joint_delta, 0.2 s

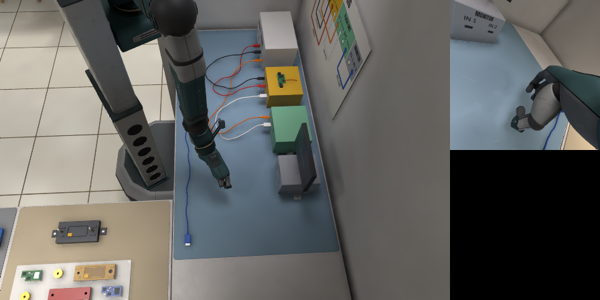R joints 92 69 109 -37 1, 60 -503 42, 1 -4 -100, -5 -100 4, 22, tips 17 21 107, 16 73 108, 6 44 74. Torso joints 847. Base. Camera -171 -873 1076, 26 39 -88, 85 -53 1

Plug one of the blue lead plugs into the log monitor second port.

R544517458492343501t500500500i500500500m500500499 B500500500
